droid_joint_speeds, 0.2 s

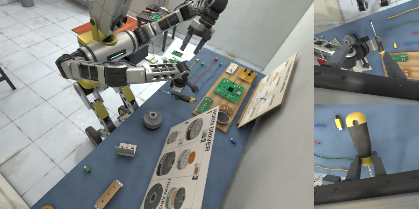R joints 110 -10 -108 66 -56 69 48, 432 154 844, -3 22 -98, 35 -91 -21, 25. L joints 136 47 -102 81 -39 105 25, 395 206 1091, -10 -40 -91, 34 85 -41, 80. Torso joints 239. Base. Camera 749 -440 1538, -39 51 -77, 71 69 10

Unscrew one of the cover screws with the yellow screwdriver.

[0.09, 0.85, 0.30, 0.82, -0.17, -0.38, -0.73, 0.87, -0.03, -0.33, -0.17, -0.28, 0.21, -0.14, 1.09, 0.27, 0.000, 0.000, 0.000, 0.00]
